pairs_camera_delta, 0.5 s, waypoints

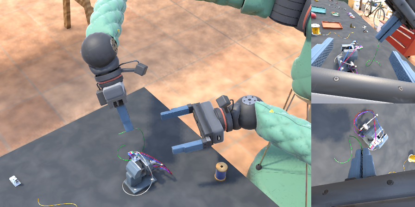R -70 58 1112, 32 91 27, 9 26 -96, 2. L 39 71 1086, -97 23 -8, -22 -66 72, 110. Camera 1724, 0 -73 -68

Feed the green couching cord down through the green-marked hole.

R: position x=+45 y=-7 z=-7 rotation rx=+2.3 ry=+39.4 rz=-0.9 grip=+4 | L: position x=+0 y=+0 z=+0 rotation rx=+0.3 ry=+0.6 rz=-0.7
